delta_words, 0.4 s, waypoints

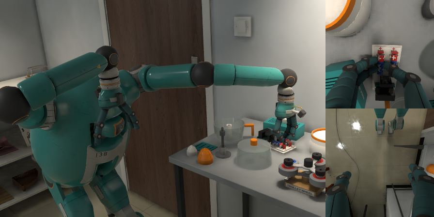R -179 433 1054, 0 100 0, 70 0 72, 126, tips 0 -75 146, 12 74 147, -12 74 147. L 420 603 1289, 0 100 1, -85 0 -52, 10, tips 0 16 145, 12 -12 146, -12 -11 146. Base. Camera 643, -3 33 94, 100 8 0

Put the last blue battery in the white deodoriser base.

R right 0 L down 1 tipaway 0 open 8t500503500i500495500m500495500 B500500500
